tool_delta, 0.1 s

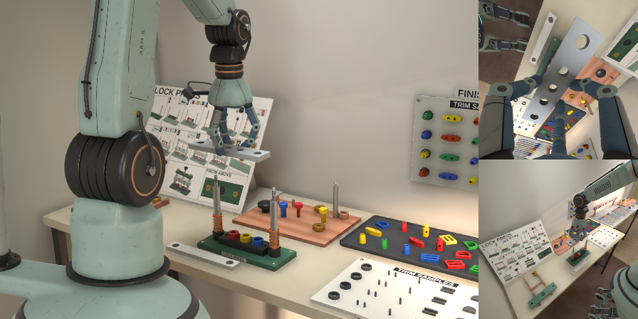R -29 370 1290, -1 100 1, 60 0 80, 45, tips 0 -37 146, 22 16 145, -22 16 145. Base. Camera 610, -1 30 95, 100 3 0

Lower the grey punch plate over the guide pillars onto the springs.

R464499521500499500485t500514496i493491497m508491496
